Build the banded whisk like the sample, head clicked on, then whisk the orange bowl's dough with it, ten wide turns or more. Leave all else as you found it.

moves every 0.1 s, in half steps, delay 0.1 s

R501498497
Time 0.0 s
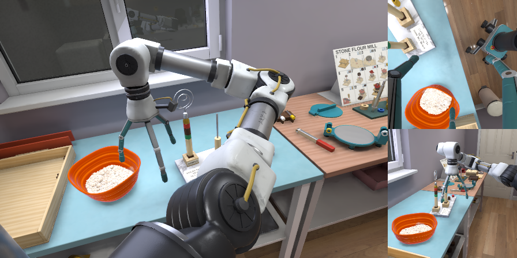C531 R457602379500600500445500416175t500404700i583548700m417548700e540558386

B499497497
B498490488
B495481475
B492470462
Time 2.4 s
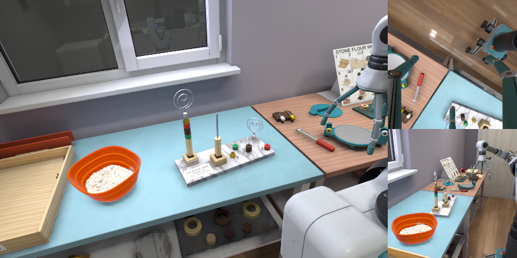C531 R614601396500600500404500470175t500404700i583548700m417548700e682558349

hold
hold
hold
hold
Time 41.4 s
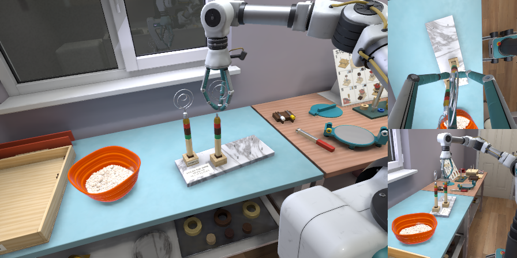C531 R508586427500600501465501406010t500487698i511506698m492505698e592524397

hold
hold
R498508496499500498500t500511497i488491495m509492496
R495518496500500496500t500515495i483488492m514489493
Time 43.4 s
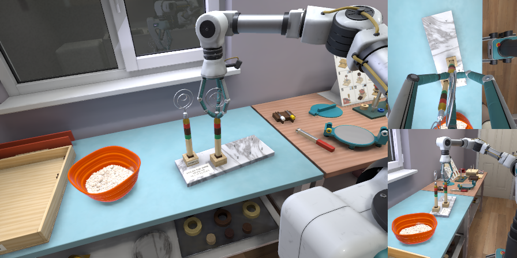C531 R507595426502600499465500406008t500487698i510505697m493504697e590528399

hold
hold
R499498498
hold
hold
hold
Ri477482488m521482488
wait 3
Rt500516494i483487492m515487492
Rt500505498i495496498m504496498
Rt500499500i501500500m499500500
Rt500499500i501501500m499501500
Rt500499500i501501500m499501500
Rt500498500i501501500m498501500
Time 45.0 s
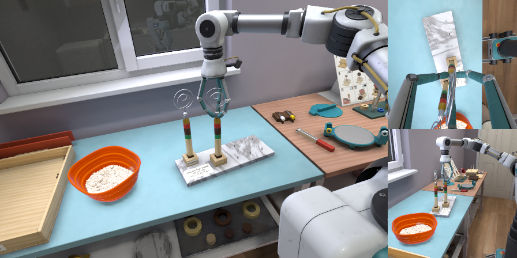C531 R507595426502600499465500406014t500484698i512506698m491505697e590527399

Rt500493500i506503500m492504500
Rt500487501i512507501m486508502
Rt500483501i516510501m482510502
Rt500486501i514509501m485509501
Rm491506500
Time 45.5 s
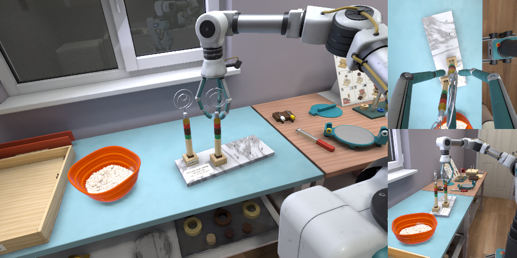C531 R507595426502600499465500406053t500466699i528516699m472515699e590528399

Rm496503500
R503498494501500502500
R521498477505500509500
R542502461509500520500
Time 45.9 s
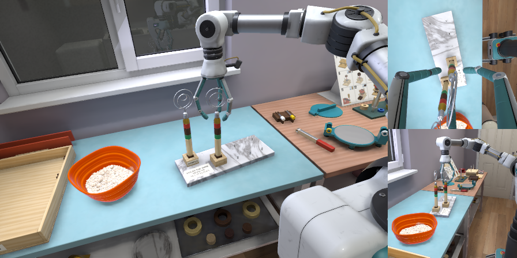C531 R508595426501600499465500406060t500463699i532518699m469518699e592527399

R558512456518500540500
R561522462524500560500
R553534471529502573500
R540542478530502579500
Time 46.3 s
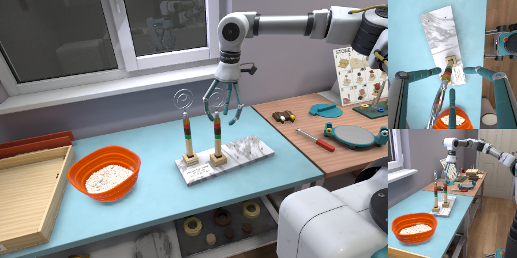C531 R515597422480598508465501406060t500463699i532518699m469518699e621533397

R530546479532502583500
R522552481534502582500
R519558485534502582500
R517560486533502580500e634616408
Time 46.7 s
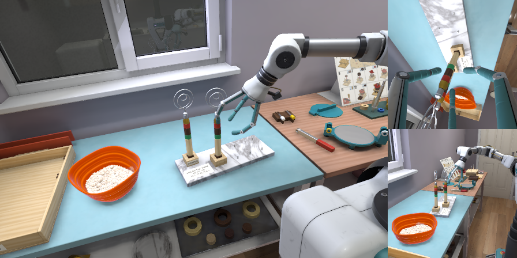C531 R517604421441577524463501407060t500463699i532518699m468518699e650550387

R516560487532502574500e610602414
R514558488530500566500
R510554485526500559500
R507546487520498548500
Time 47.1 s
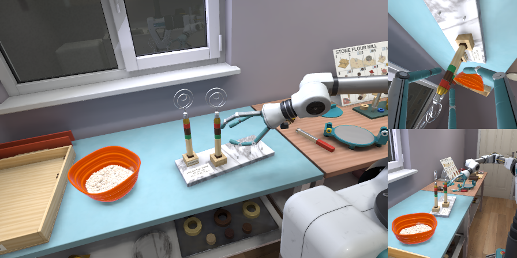C531 R518612421415540535462500408060t500463699i532518699m468518699e665566376

R504540486516498537500
R503534489514498529500
R501534490512498525500
R503534494512500525500
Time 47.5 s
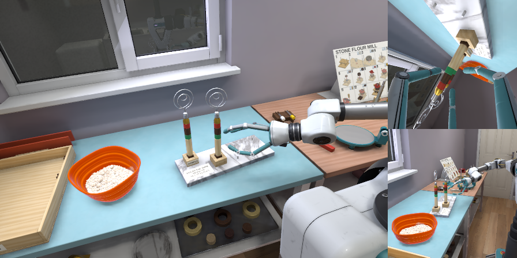C531 R519617420409520537463500407060t500463699i532518699m468518699e668581370

R504540495512498530500
R505548497513498532500
R506544499510500526500
hold
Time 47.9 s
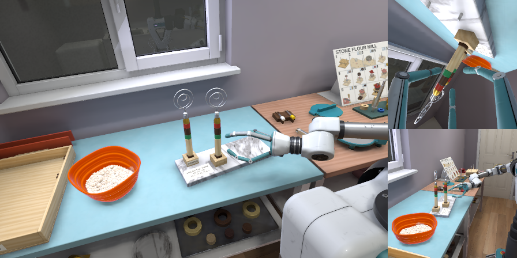C531 R519621420407505536464500407060t500463699i532518699m468518699e668596364

hold
hold
hold
hold
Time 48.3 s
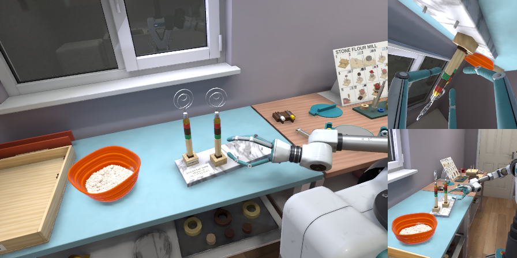C531 R520624420407500537463500407060t500463699i532518699m468518699e668599362

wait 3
R496500497
hold
hold
R498498496
hold
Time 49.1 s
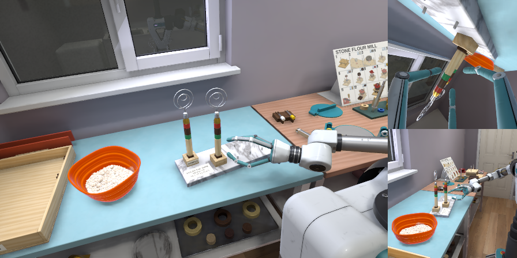C531 R520624420407500537463500407060t500463699i532518699m468518699e667600363

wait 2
Re500480512
R498498496e498472517
Re497464524
Re497462524
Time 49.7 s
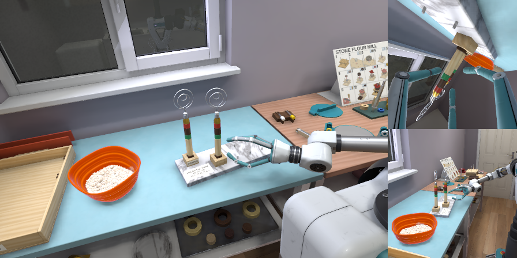C531 R519624419407500537463500407060t500463699i532518699m468518699e667597364

Re496462525
Re496460525
Re495458528
Re493456529
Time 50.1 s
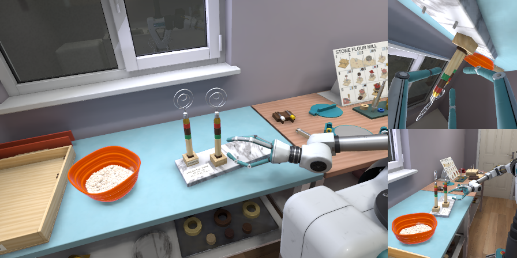C531 R520624419407500537463500407060t500463699i532518699m468518699e666591368

Re490458528
Re489454529
Re488458527
hold
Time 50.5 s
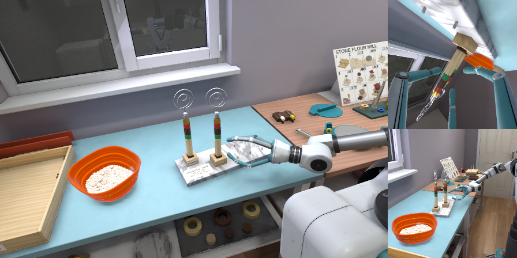C531 R520624419407500537463500407060t500463699i532518699m468518699e664585373

hold
hold
hold
hold
R485520502
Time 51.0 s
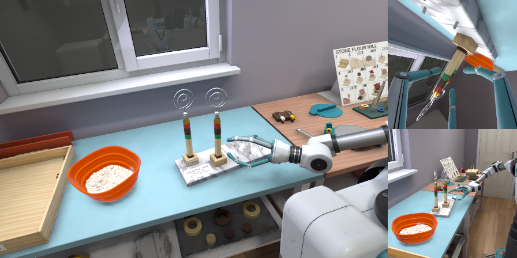C531 R520624420407500537463500407060t500463699i532518699m468518699e664583374

R473538508
R452540517
R439528527
R442510532
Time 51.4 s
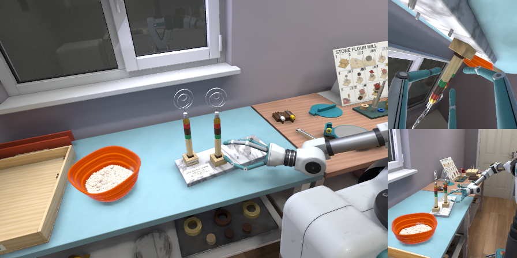C531 R514629422407500537463500407060t500463699i532518699m468518699e658588378

R455502534
R474498523
R487498514
hold
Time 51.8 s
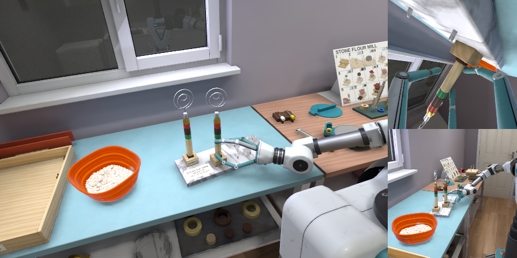C531 R508630426407500537463500407060t500463699i532518699m469518699e653590382

hold
hold
hold
Rt500512500i499499500m501499500
Rt500513499
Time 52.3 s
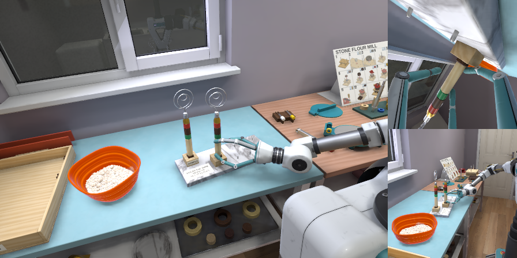C531 R508630427407500537463500407058t500466700i532518699m468519699e653590382

Rt500518496
Rt500518495
Rt500516496
Rt500513498i499499501
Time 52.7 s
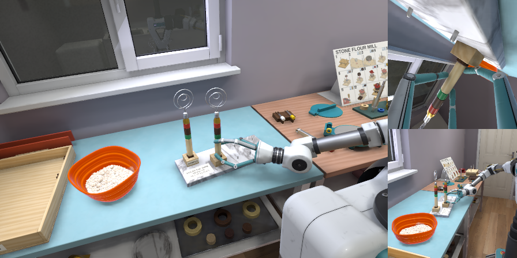C531 R508630427407500537463500407046t500486696i531519699m469520699e653590382

Rt500513498i499497501m501496501
Rt500513497i498495500m501493500
R497498495i498493499m501489500
Ri498491498m501486498
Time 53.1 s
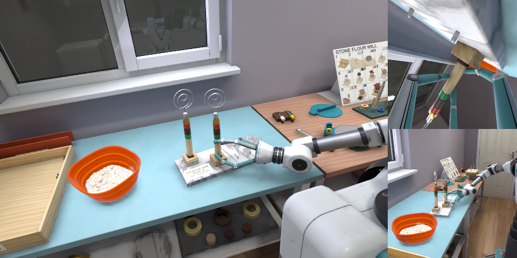C531 R509630427407500537463500407045t500488697i531520700m469521700e653589382

Ri497489497m502483497
hold
hold
Ri493496500m508496500
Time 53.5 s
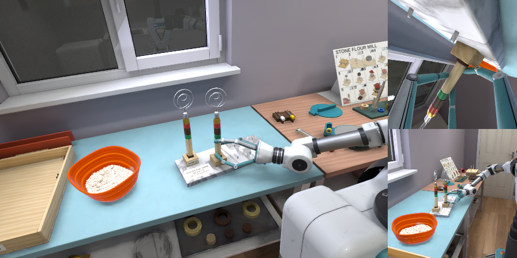C531 R509630427407500537463500407044t500485698i531518699m468518699e653590382

Ri490494501m513494500
hold
Ri489491500m514488498
Ri486488497m514484496
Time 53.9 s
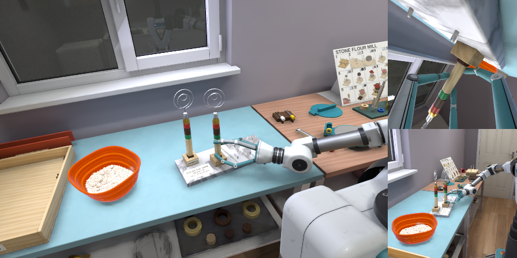C531 R509630427407500537463500407042t500487698i529519702m471520701e653590382

Ri485486496m513482496
hold
hold
hold
